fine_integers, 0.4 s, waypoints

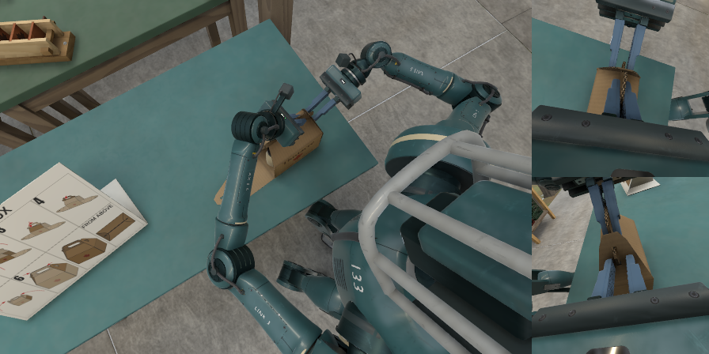R 332 -295 151, 41 81 -42, 89 -45 -1, 19. L 353 -247 173, -32 -64 -70, -90 44 0, 4. Base. Camera 261 83 833, 15 -22 -96, -89 -45 -4
33182,-29462,15142,-19264,-11680,-12176,1900,35278,-24695,17253,12730,-20538,5338,390,0,0,0

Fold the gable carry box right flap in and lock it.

32995,-29562,15478,-19169,-11687,-12197,1899,35043,-24887,17248,12712,-20587,5321,508,12,0,2
